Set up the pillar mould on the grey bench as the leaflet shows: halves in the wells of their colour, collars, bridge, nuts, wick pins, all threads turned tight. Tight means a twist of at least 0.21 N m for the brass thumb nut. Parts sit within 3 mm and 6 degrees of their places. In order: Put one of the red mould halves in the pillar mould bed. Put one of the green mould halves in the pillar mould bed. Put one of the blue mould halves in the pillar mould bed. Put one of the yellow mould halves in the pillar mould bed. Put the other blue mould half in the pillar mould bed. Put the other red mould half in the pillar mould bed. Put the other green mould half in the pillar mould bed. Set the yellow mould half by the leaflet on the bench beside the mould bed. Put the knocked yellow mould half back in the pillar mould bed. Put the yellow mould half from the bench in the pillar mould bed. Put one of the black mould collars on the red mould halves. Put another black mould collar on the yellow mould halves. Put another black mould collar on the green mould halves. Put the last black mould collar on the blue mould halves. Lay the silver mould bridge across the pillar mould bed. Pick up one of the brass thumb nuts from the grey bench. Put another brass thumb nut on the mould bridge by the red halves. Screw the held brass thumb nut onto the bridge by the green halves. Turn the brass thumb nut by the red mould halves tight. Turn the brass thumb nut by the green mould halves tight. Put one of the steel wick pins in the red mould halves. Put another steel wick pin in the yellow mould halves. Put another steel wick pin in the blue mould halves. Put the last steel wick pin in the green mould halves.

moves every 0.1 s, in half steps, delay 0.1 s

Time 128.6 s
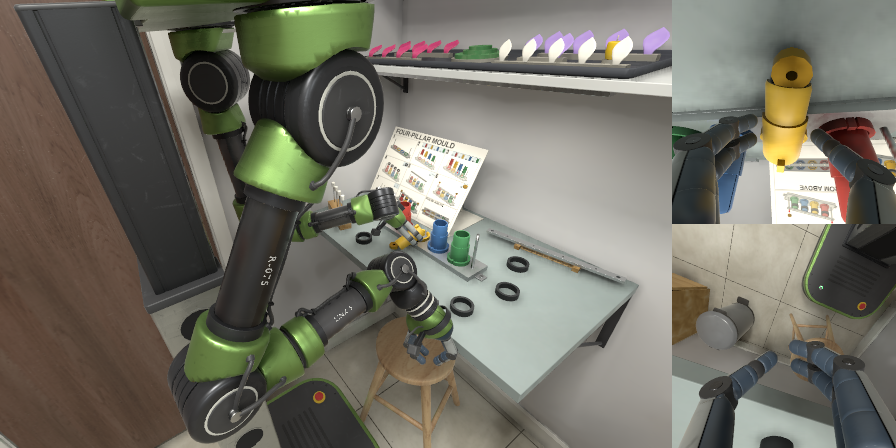C532 R539658362510599503414507551013t500484646i512514647m488514647e453599313 L548648467556580522467498594057t500538645i512464646m488463646e438615440

hold
Lt500495500i500505500m500505500
Lt500495500i500505500m500505500
Li500505500
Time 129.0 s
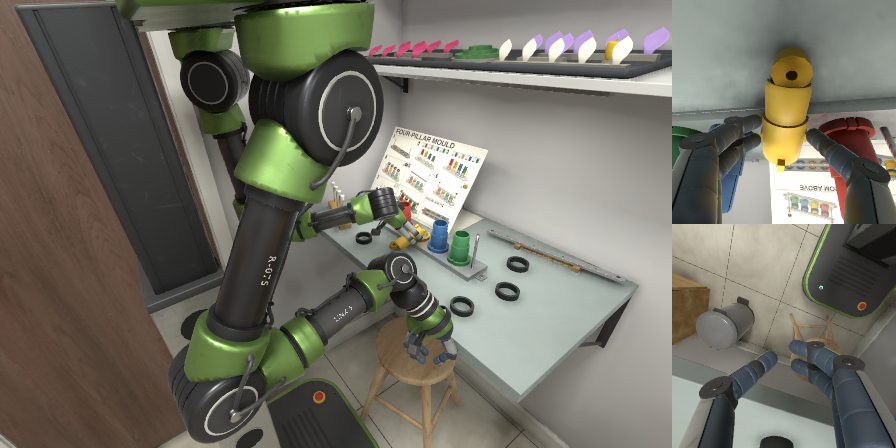C532 R539658362510599503414507551013t500484646i512514647m488514647e453599313 L548648467556580522467498594045t500532645i512469647m488469646e438615440

Lt500495500i500505500m500505500
Lt500501500i500499500m500505500
Lt500501500i500499500m500501500
Lt500494499i500505499m500503499
Lt500487497i500510498m500507498
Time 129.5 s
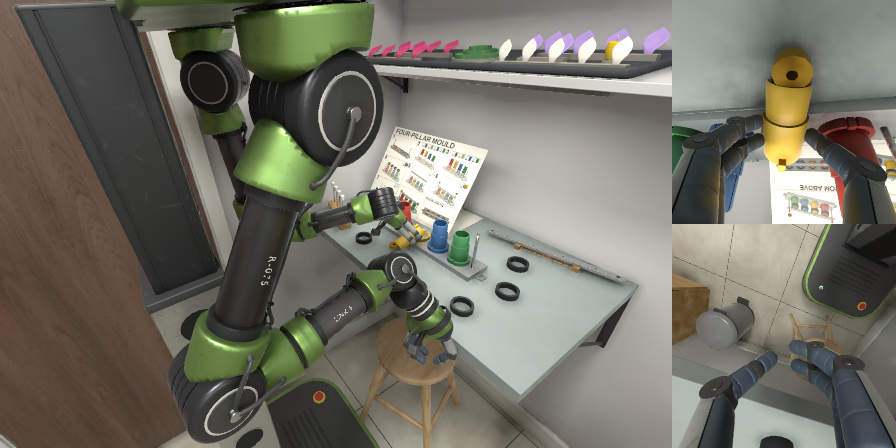C532 R539658361510599503414507551013t500484646i512514647m488514647e453599313 L548648467556580522467498594044t500531645i512470647m488472647e438615440

Lt500483495i500513497m500511497
L498498499
L495486497i500513497m500512497
L491472495t500486496
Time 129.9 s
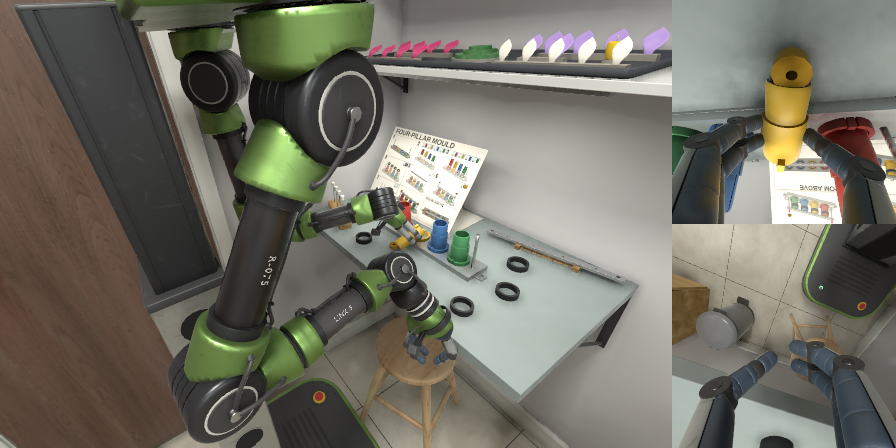C532 R539658362510599503414507551013t500484646i512514647m488514647e453599313 L548648467556580522467498594039t500528645i512471647m488472646e438615440

L489462494
L489458494
L489458494
L491460495
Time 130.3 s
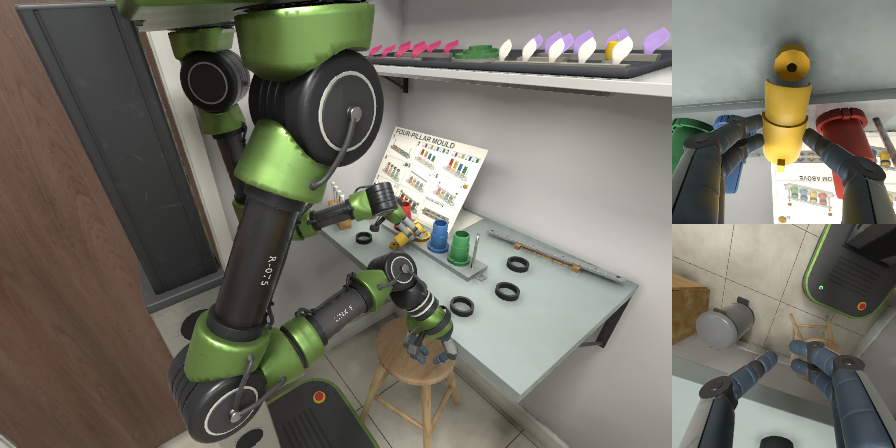C532 R539658362510599503414507551013t500484646i512514647m488514647e453599313 L547643467556580522467498594039t500528645i512471647m488472646e437615440

L493472496
hold
hold
hold
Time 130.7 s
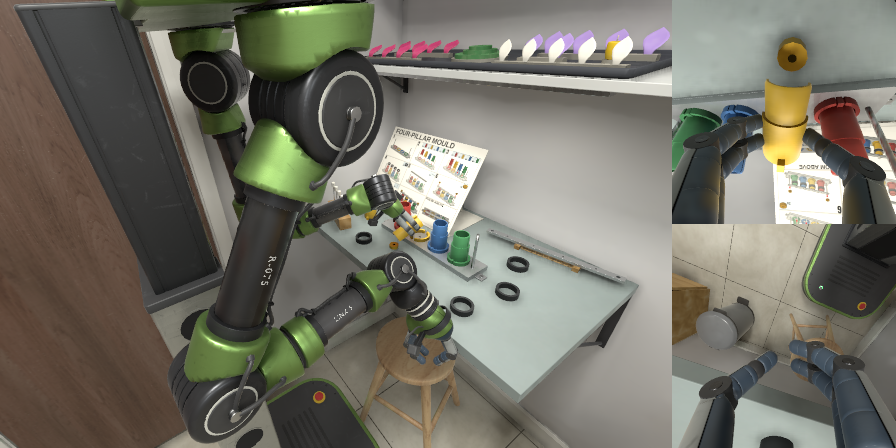C532 R539658362510599503414507551013t500484646i512514647m488514647e453599313 L546638466556580522467498594039t500528645i512471647m488472646e437615440

hold
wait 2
L498498499489492494500
L496498500475482487500
L496498500457470480500
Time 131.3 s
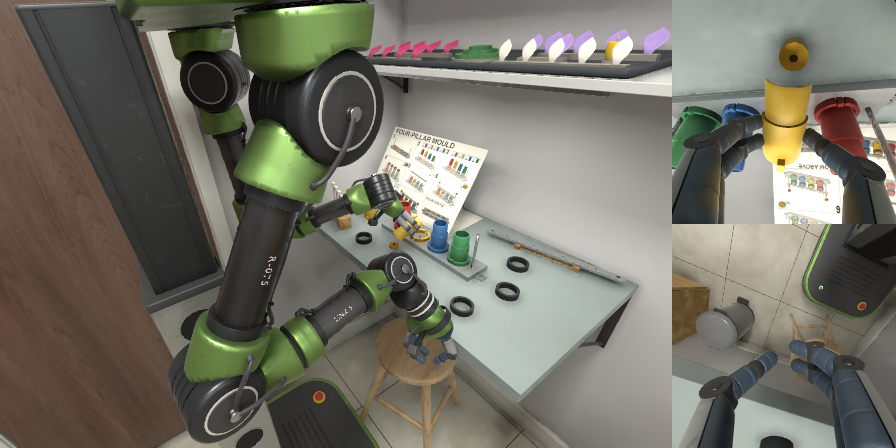C532 R539658362510599503414507551013t500484646i512514647m488514647e453599313 L546638466557580521465501594039t500528645i512471647m488472646e437615440

L494498499444460473500
L494498499434454470500
L494498499429450467500
L494498499425448466500
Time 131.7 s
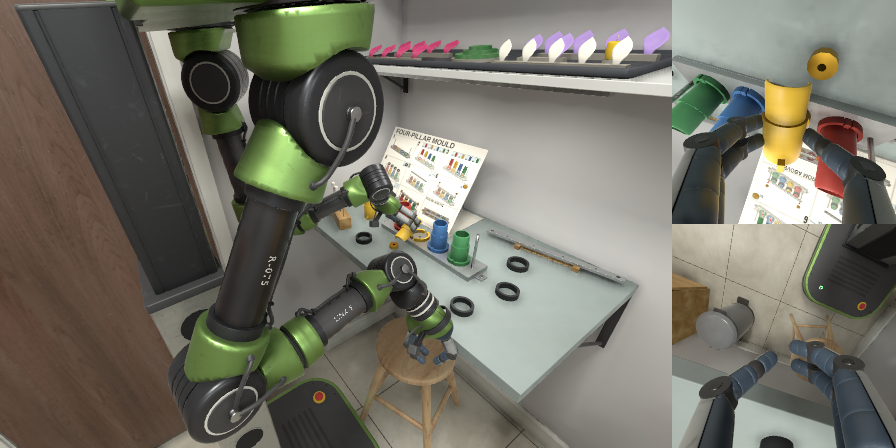C532 R539658362510599503414507551013t500484646i512514647m488514647e453599313 L546638465566574508447539575039t500528645i512471647m488472646e436615440

L494498499425448463500
L492498498425446463500
L492498498425446463500
L493498496425446463500
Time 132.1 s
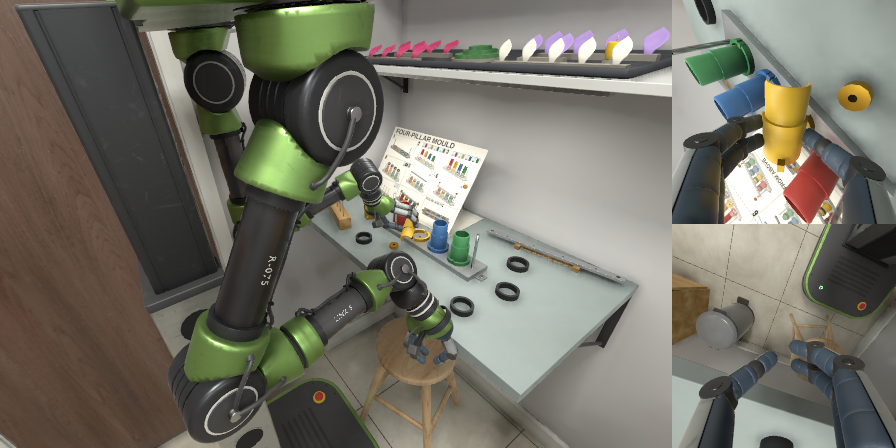C532 R539658362510599503414507551013t500484646i512514647m488514647e453599313 L545638465577563502442570540039t500528645i512471647m488472646e433615440

L493498496425448463500
L494498495426448461500
L494498495426448461500
L494500495426446461500
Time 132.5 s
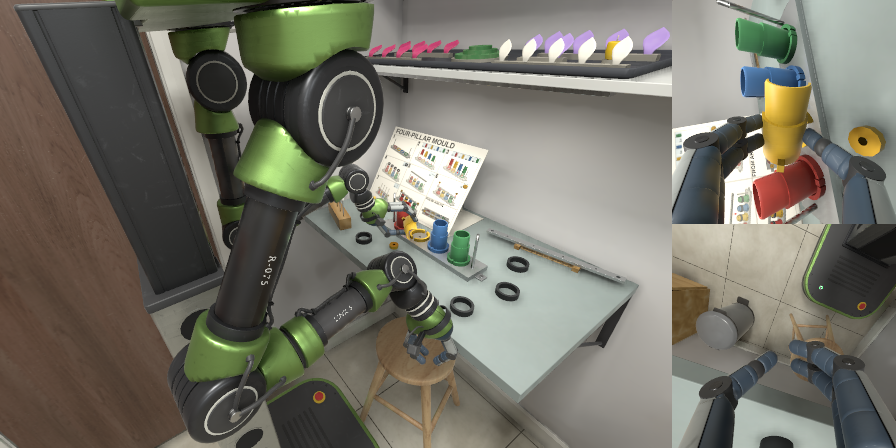C532 R539658362510599503414507551013t500484646i512514647m488514647e453599313 L545637464589544505457589485039t500528645i512471647m488472646e423614436

L494500495426446461500
L494500495426446461500
L494500495427446462500
L496500495428446460500
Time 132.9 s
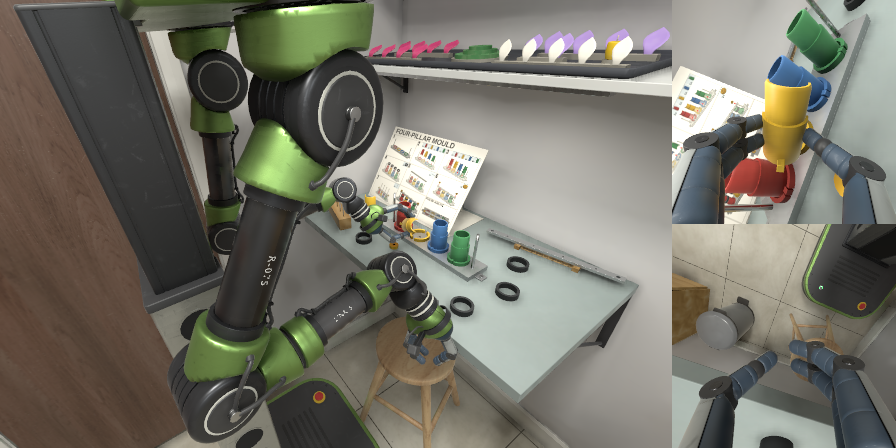C532 R539658362510599503414507551013t500484646i512514647m488514647e453599313 L545637464594531516482582445039t500528645i512471647m488472646e417613433

L498500495426448459500
L500500496426448459500
L501500498426448459500
L504502500428448460500
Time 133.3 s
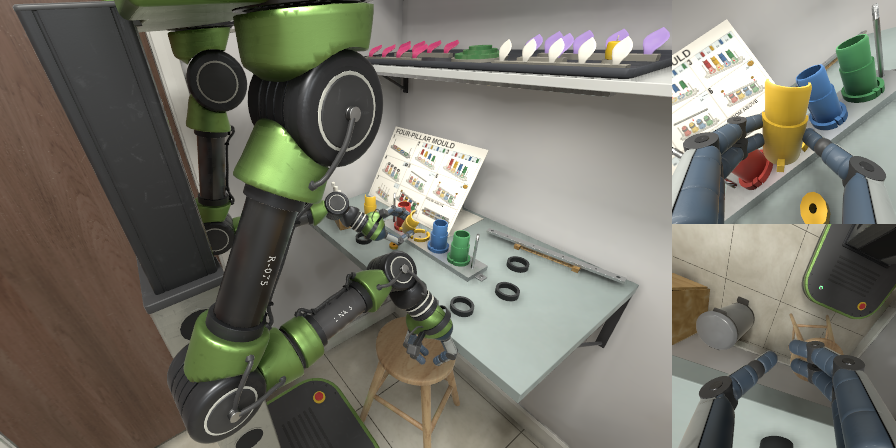C532 R539658361510599503414507551013t500484646i512514647m488514647e453599313 L545636463592520533518553417039t500528645i512471647m488472646e409612431

L508506502431450464500
L512508506440454469500
L518508509450462474500
L526510516466474482500
